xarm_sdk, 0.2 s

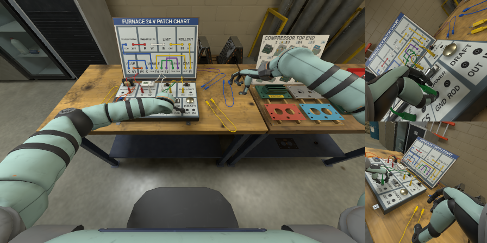R 551 -231 217, -12 35 -93, 94 34 1, 36, tips 12 6 95, 13 73 95, 5 36 63. L 583 67 65, 17 5 -98, -99 0 -17, 17, tips 12 -25 104, 22 -54 105, 4 -54 105. Base. Head 0 49. Camera 120 -1 571, 58 0 -81, 0 -100 0
right.set_servo_cartesian([550.5, -231.5, 217.5, 179.7, -21.5, 109.7])
right.set_gripper_position(381)
right.move_thumb(12.5, 5.7, 94.5)
right.move_index(12.8, 72.6, 95.3)
right.move_middle(5.4, 36.3, 62.5)
left.set_servo_cartesian([582.9, 66.8, 65.2, -170.1, 2.6, -89.5])
left.set_gripper_position(177)
left.move_thumb(11.6, -24.9, 104.0)
left.move_index(21.5, -54.1, 105.0)
left.move_middle(4.4, -54.4, 104.9)
base.move(0.0, 0.0, 0.0)
head.move(0.0, 48.8)

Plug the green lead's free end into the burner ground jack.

right.set_servo_cartesian([550.7, -231.6, 217.2, 179.7, -21.6, 109.7])
right.move_thumb(12.6, 6.0, 94.4)
right.move_index(12.8, 72.7, 95.3)
right.move_middle(5.4, 36.3, 62.2)
left.set_servo_cartesian([583.3, 66.6, 64.8, -170.1, 2.6, -89.5])
left.set_gripper_position(240)
left.move_thumb(12.6, -21.9, 104.0)
left.move_index(20.5, -56.1, 105.0)
left.move_middle(4.8, -55.6, 105.0)
base.move(-0.2, 0.0, 0.0)
head.move(0.1, 48.7)
